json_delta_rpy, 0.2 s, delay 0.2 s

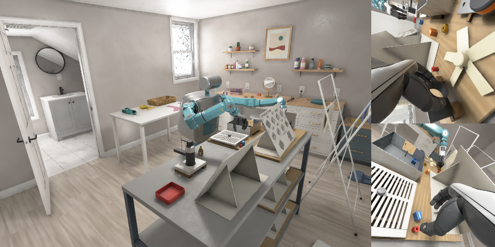R 568 -211 153, 0 0 -100, 40 92 0, 50, tips 15 14 124, 21 79 125, 4 79 126. L 717 330 68, 57 1 -82, -3 100 -1, 44, tips 16 -17 124, 21 -75 125, 4 -75 125. Base. Camera 1250 -1461 665, -66 68 -32, 73 69 -4

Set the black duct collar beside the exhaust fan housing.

{"left": {"position": {"x": 0.0, "y": 0.7, "z": 8.1}, "grip": 0.30}}
